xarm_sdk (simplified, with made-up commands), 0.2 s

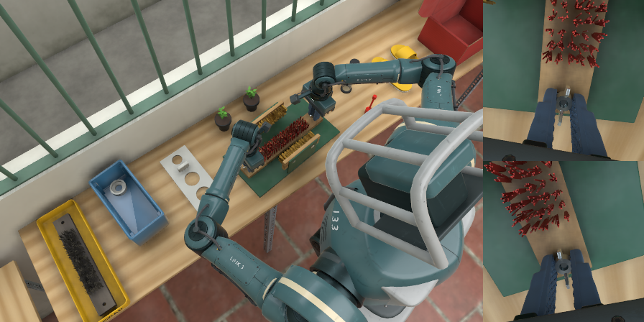R 399 -338 41, 1 1 -100, 96 -28 1, 16. L 449 -54 42, 0 -1 -100, -96 27 0, 16. Base. Camera 94 335 1166, 31 -31 -90, -77 -64 -4
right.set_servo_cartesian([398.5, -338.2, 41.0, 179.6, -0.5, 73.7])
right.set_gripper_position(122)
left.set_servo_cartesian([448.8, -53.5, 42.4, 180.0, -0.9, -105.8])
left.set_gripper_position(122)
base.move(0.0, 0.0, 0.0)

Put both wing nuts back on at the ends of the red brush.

right.set_servo_cartesian([397.2, -338.4, 39.0, 180.1, -0.5, 48.2])
right.set_gripper_position(3)
left.set_servo_cartesian([448.0, -53.0, 40.4, 180.0, -0.4, -131.8])
left.set_gripper_position(0)
base.move(-0.1, -0.1, 0.0)
